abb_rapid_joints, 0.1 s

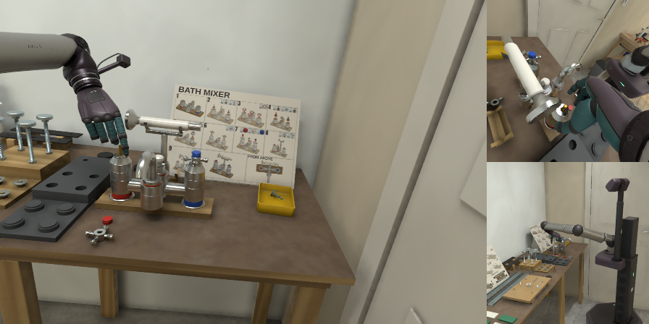R joints -53 69 -73 50 25 107 131, 586 163 157, 18 -19 -97, -60 -80 4, 47, tips 15 5 124, 15 89 126, 6 43 74, -10 40 66, -22 39 59. Torso joints 604. Base. Camera 35 -284 407, 90 23 -36, 29 -95 12
MoveAbsJ [-53.4,69.2,-73.2,50.5,24.5,106.9,131.3], vmax, fine, tool0;
g_MoveTo 46.5;
Set_thumb [15.3,4.6,124.3];
Set_index [15.5,88.9,125.7];
Set_middle [6.4,43.3,74.2];
Set_ring [-9.7,40.3,66.1];
Set_little [-21.8,39.4,59.3];
Set_torso [604.1];
Set_base [0.0,0.0,0.0];

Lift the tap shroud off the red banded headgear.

MoveAbsJ [-54.0,70.6,-73.7,51.8,25.9,105.5,131.5], vmax, fine, tool0;
g_MoveTo 37.3;
Set_thumb [15.3,13.6,124.3];
Set_index [15.5,81.9,125.7];
Set_middle [6.3,43.1,74.0];
Set_ring [-9.7,40.3,65.1];
Set_little [-20.8,39.5,58.3];
